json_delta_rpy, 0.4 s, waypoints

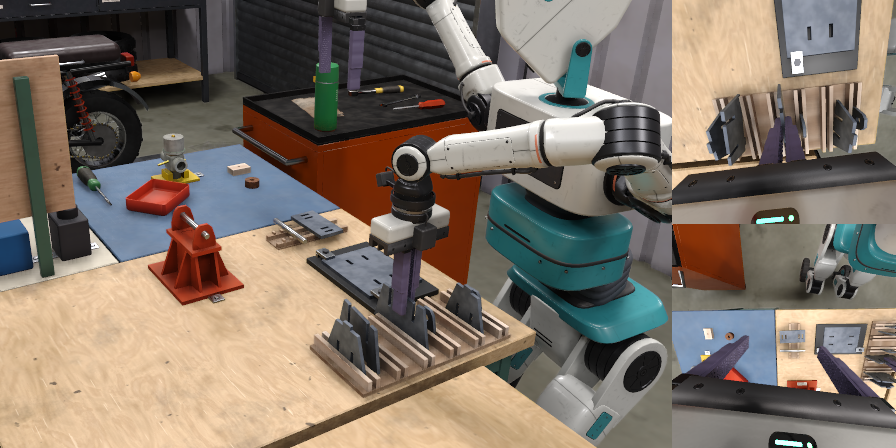R 377 -341 1178, 0 0 -100, 0 100 0, 128. L 473 136 918, 0 1 -100, -98 -19 0, 6. Camera 1067 1069 1583, -40 -81 -43, -90 43 4

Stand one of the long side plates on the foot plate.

{"right": {"position": {"x": -0.1, "y": -0.2, "z": 0.0}, "rotation": {"roll": 0.0, "pitch": 0.0, "yaw": -0.6}}, "left": {"position": {"x": -0.1, "y": 0.2, "z": 17.0}, "grip": 0.00}}
